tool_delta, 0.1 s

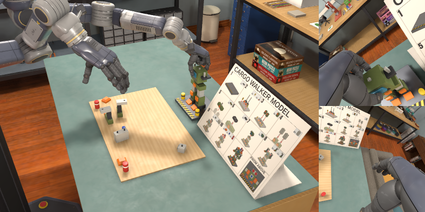R -153 503 808, 0 100 0, 97 0 -25, 96, tips 15 -12 123, 21 106 124, 4 106 125, -13 107 122, -28 104 102. L 161 728 1253, 1 100 0, -92 1 -39, 28, tips 15 -17 124, 15 -74 125, 6 -45 63, -10 -43 56, -22 -42 51. Base. Camera 914, 0 59 81, 100 1 0

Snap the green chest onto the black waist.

R501502501500500500500 L500500514499500500485t504457485i506542483m500500500r500500500l500500500 B500500500
